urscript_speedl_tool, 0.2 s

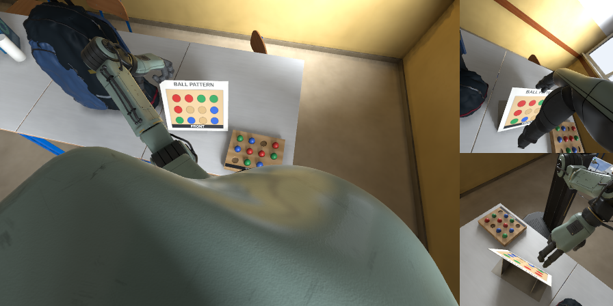R -280 650 581, 0 100 0, 59 0 81, 115, tips 19 -13 147, 30 124 149, 8 126 150, -14 48 80. Camera 1717, 0 91 41, 100 0 0

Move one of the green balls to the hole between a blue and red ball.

speedl(in_tool([-0.048, 0.018, 0.014, 0.00, 0.00, 0.00]), a=5)
rq_move(25)
set_thumb([0.000, 0.033, 0.003])
set_index([0.000, -0.039, 0.001])
set_middle([0.000, -0.034, 0.000])
set_ring([0.000, 0.000, 0.000])
